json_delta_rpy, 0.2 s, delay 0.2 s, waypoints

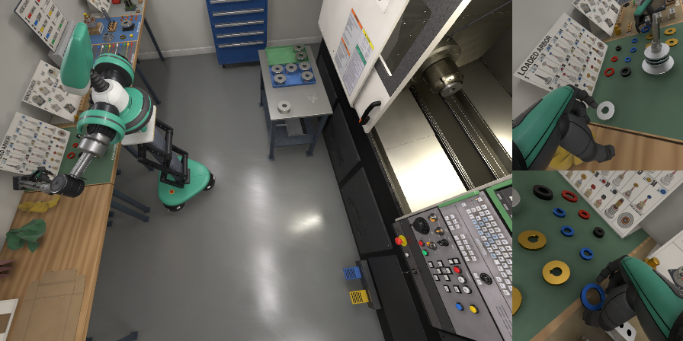R 446 -294 16, -6 13 -99, 91 42 0, 34, tips 15 13 124, 15 81 125, 6 44 74, -10 41 66, -21 39 60. L 485 282 201, -11 -8 -99, -58 81 0, 48, tips 15 -4 124, 15 -90 125, 6 -44 75, -10 -40 66, -22 -39 60. Base. Camera -684 943 1361, -4 -43 -90, -99 13 -2

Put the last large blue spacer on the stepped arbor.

{"right": {"position": {"x": 0.1, "y": 0.3, "z": 0.5}, "rotation": {"roll": -0.1, "pitch": 0.3, "yaw": 0.1}, "grip": 0.27, "thumb": {"thumb_x": 0.0, "thumb_y": 6.0, "thumb_z": 0.0}, "index": {"index_x": 0.0, "index_y": -5.2, "index_z": 0.0}, "middle": {"middle_x": 0.0, "middle_y": 0.2, "middle_z": 0.3}, "little": {"little_x": 0.2, "little_y": 0.0, "little_z": 0.1}}, "left": {"position": {"x": 0.2, "y": 0.0, "z": -0.1}, "rotation": {"roll": 0.0, "pitch": 0.3, "yaw": 0.3}, "thumb": {"thumb_x": 0.1, "thumb_y": 0.0, "thumb_z": 0.0}, "index": {"index_x": 0.1, "index_y": 0.0, "index_z": -0.3}, "middle": {"middle_x": 0.0, "middle_y": 0.0, "middle_z": 0.1}, "little": {"little_x": 0.2, "little_y": 0.0, "little_z": 0.1}}, "base": {"forward": -0.6, "left": 0.0, "turn_left": 0.0}}
